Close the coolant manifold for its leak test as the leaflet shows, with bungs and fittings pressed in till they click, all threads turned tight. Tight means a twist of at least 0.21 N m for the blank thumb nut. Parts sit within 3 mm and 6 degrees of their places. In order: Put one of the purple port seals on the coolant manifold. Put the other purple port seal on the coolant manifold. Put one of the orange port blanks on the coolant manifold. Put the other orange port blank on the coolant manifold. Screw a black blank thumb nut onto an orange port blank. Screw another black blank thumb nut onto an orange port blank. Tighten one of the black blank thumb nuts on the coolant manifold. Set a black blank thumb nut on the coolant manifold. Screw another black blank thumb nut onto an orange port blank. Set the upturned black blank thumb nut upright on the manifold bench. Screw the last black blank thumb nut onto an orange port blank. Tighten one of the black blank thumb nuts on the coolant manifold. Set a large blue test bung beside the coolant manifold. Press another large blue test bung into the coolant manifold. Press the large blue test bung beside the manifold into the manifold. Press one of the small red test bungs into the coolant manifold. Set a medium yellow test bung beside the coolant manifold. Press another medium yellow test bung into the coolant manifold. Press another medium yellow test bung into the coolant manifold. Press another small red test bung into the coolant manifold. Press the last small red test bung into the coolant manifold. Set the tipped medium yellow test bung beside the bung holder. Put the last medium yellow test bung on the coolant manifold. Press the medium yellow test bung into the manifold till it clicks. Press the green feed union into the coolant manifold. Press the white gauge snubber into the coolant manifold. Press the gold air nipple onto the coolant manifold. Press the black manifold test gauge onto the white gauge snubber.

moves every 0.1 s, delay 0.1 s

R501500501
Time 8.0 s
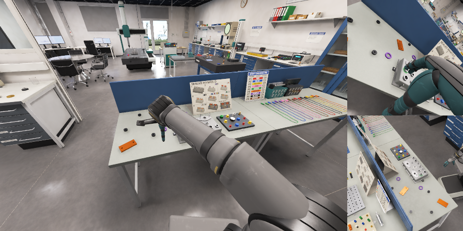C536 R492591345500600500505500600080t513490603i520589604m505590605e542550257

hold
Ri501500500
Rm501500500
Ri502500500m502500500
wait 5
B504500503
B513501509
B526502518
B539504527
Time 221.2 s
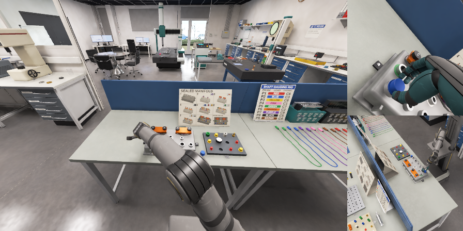C536 R466634370500600501503499600026t513520604i520558605m505559605e512565283

R562476494500482500500
R573477493499479500500i500503500
R579480492499477500500
R581484492499476500500
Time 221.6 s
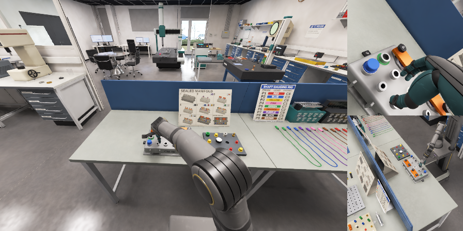C536 R484626368500600501484499599042t512512604i520567605m505567605e525556278

R583492492500476500500
R583500492500475500500
R583510492500475500500
R581517493500475500500
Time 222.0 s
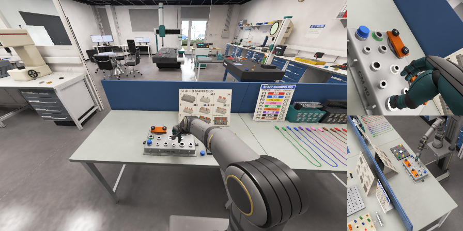C536 R510624366500600500459500591043t512512604i520567605m505567605e539552271

R579524493501475500500
R576529494501476500500
R568536494501478500500
R556540495500482500500
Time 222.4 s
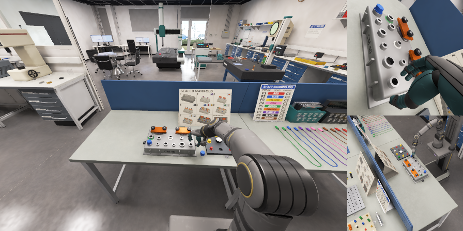C536 R535632363500600500436500577043t512512604i520567605m505567605e544552274

R537539497500488500500
R521533498
R509521499
R503511499
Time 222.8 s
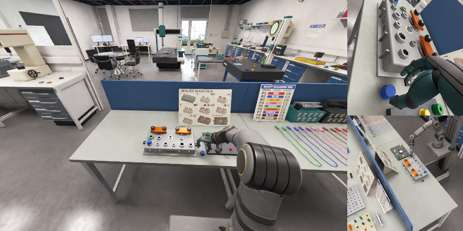C536 R547644362499600500427499568043t512512604i520567605m505567605e549556282

hold
hold
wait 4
R500500501
hold
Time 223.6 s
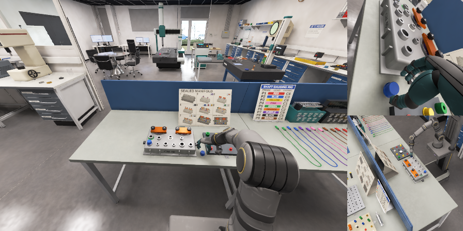C536 R548646362500600500426500568043t512512604i520567605m505567605e550556284

hold
R500507500t500506500i500495500m500495500
R500513500
R500518499i500495500m500495500
R500517500t500504500i500495500m500495500
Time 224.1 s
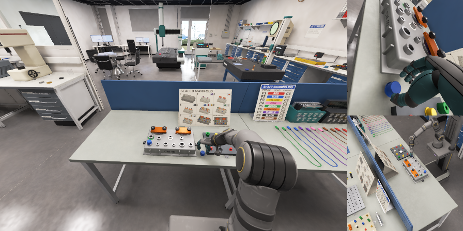C536 R548649362500600500426500568033t513517604i520562605m505562605e550557285

R500512500t500504500i500495500m500495500
R500507500t500504500i500495500m500495500
Rt500504500i500494500m500495500
Rt500504500i500494500m500495500
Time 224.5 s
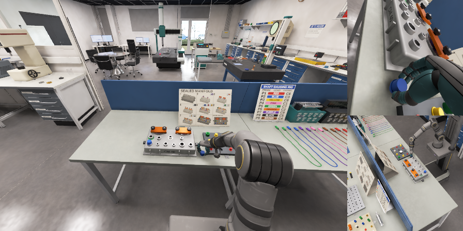C536 R547652362500600500426500568023t513521605i520556606m505556605e551558287

Rt500502500i500496500m500495500
Rt500503499m500499499
Rt501511497i499495498m500497498
Rt502519494i498492497m500494497
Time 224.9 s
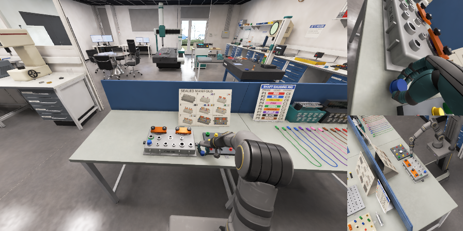C536 R547652362500600500426500568020t512521604i520554606m505554605e551558287

R501500500500499500500t502520494i498491497m500492497
Ri498490497
R501495500
R500485500
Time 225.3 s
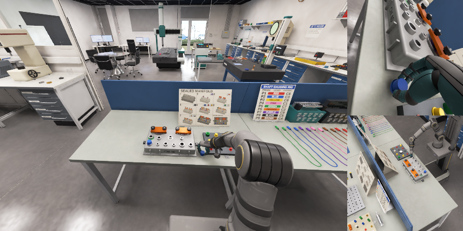C536 R547652362500600500426500567018t513523604i520554605m505554605e551558287

R497469501
R491449502
R476441505
R457443509
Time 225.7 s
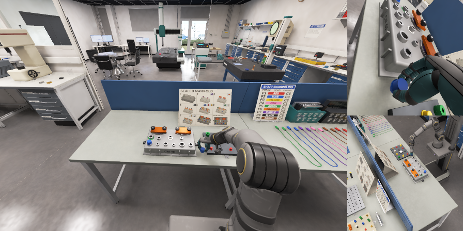C536 R545639362500600500426500567018t513523604i520554605m505554605e548555281

R439460512
R428480514
R432496513
R445504511
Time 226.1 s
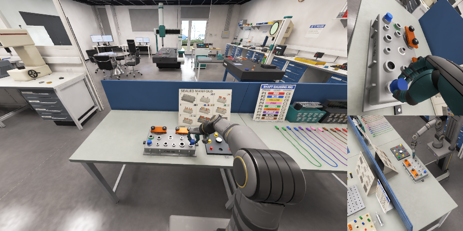C536 R525629366500600500426500567018t513523604i520554605m505554605e544554279

R464506507
R481504504
hold
hold
